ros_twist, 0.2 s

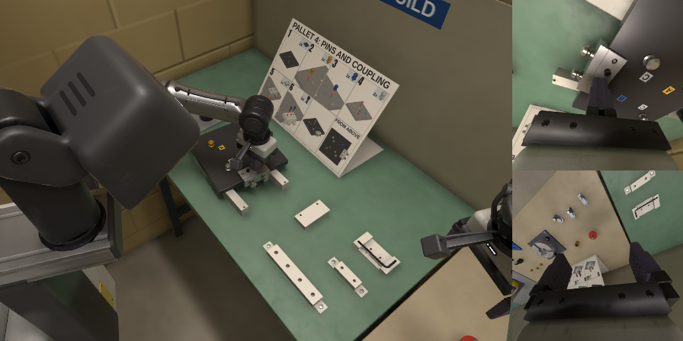R 624 -54 345, 0 0 -100, 0 100 0, 94. L 438 459 76, 0 0 -100, -56 83 0, 0. Base. Camera 258 -191 847, 17 62 -77, 96 -27 0

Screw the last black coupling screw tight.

right_twist: {linear: {x: 0.000, y: 0.000, z: 0.000}, angular: {x: 0.00, y: 0.00, z: 0.00}}
right_gripper: {position: 0.094}
left_twist: {linear: {x: 0.000, y: 0.000, z: -0.020}, angular: {x: -0.03, y: 0.00, z: -1.44}}
left_gripper: {position: 0.000}
cmd_vel: {linear: {x: 0.000, y: 0.000}, angular: {z: 0.00}}
